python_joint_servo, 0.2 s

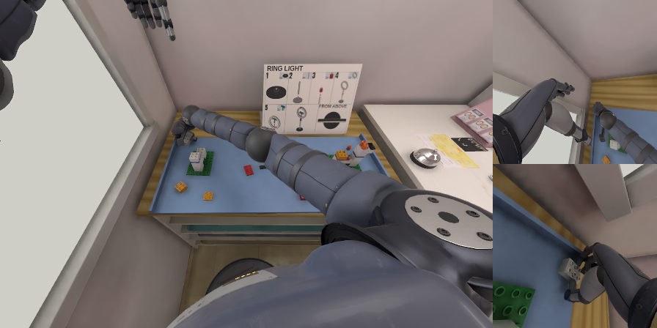R joints 68 -3 -67 31 56 -42 -25, 752 1 869, 24 -20 -95, 64 77 0, 18, tips 17 23 107, 17 67 108, 6 43 74, -10 40 66, -22 39 59. L joints 115 -7 -76 41 67 -96 54, 649 -45 1311, 0 0 -100, -98 -18 0, 96, tips 15 12 123, 21 -106 124, 4 -106 125, -13 -107 122, -28 -104 102. Torso joints 726. Head -24 53. Camera 118 -30 1429, 55 -24 -80, -40 -92 0
right.servo_j([1.185, -0.046, -1.165, 0.533, 0.972, -0.732, -0.428])
right.gripper.move(0.018)
right.move_thumb(0.017, 0.023, 0.107)
right.move_index(0.017, 0.067, 0.108)
right.move_middle(0.006, 0.043, 0.074)
right.move_ring(-0.010, 0.040, 0.066)
right.move_little(-0.022, 0.039, 0.059)
left.servo_j([2.014, -0.130, -1.328, 0.710, 1.167, -1.670, 0.951])
left.gripper.move(0.096)
left.move_thumb(0.015, 0.012, 0.123)
left.move_index(0.021, -0.106, 0.124)
left.move_middle(0.004, -0.106, 0.125)
left.move_ring(-0.013, -0.107, 0.122)
left.move_little(-0.028, -0.104, 0.102)
torso.move(0.726)
head.move(-0.411, 0.928)

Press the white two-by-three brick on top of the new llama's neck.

right.servo_j([1.187, -0.052, -1.163, 0.522, 0.975, -0.732, -0.435])
right.gripper.move(0.017)
right.move_thumb(0.016, 0.023, 0.107)
right.move_index(0.016, 0.067, 0.108)
right.move_middle(0.006, 0.044, 0.074)
right.move_little(-0.021, 0.039, 0.059)
left.servo_j([2.014, -0.130, -1.328, 0.708, 1.167, -1.670, 0.950])
